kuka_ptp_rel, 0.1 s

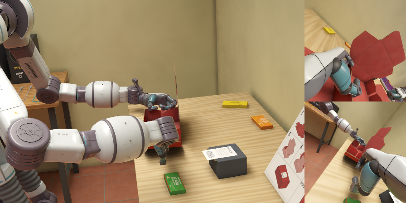R joints 49 45 -56 84 109 -59 -76, 628 -164 59, 1 27 -96, 3 96 27, 16, tips 24 33 133, 25 84 135, 8 55 92. L joints 12 29 -3 81 116 -48 -4, 646 271 84, 12 -99 -11, -99 -12 5, 32, tips 24 -22 137, 24 -95 138, 9 -54 93. Torso joints 557. Base. Camera 641 -1610 823, -2 94 -35, 100 -1 -8

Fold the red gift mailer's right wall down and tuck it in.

R: PTP_REL {A1 -0.40, A2 -0.94, A3 0.12, A4 -0.48, A5 -0.10, A6 0.40, A7 -0.36}
L: GRIP(33.2)
